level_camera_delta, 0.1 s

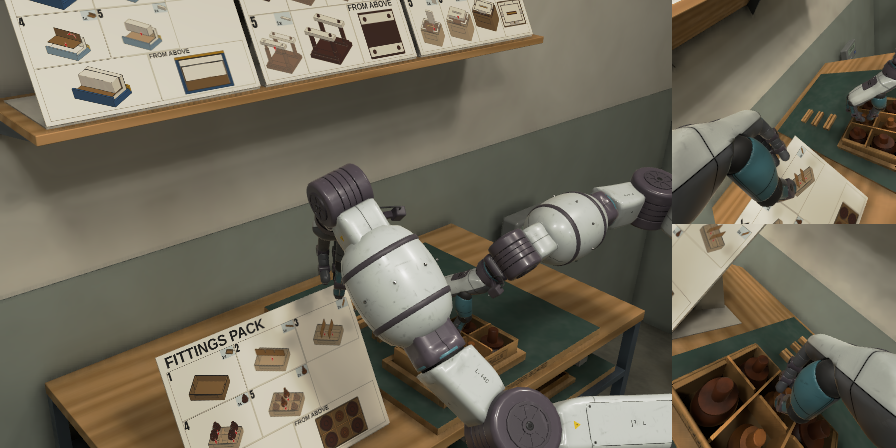R 265 938 1433, -3 100 3, -87 -4 49, 5, tips 22 45 153, 30 68 154, 5 72 154. L 19 704 1237, 0 100 0, 19 -1 -98, 32, tips 22 -32 154, 30 -84 155, 6 -84 154. Base. Camera 1026, 1 43 90, 100 -3 0

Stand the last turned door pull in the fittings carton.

R500500500500500500498t499500500i500499500m500499500 L500500500500500500499t500500500i500500500m500500500 B500500500
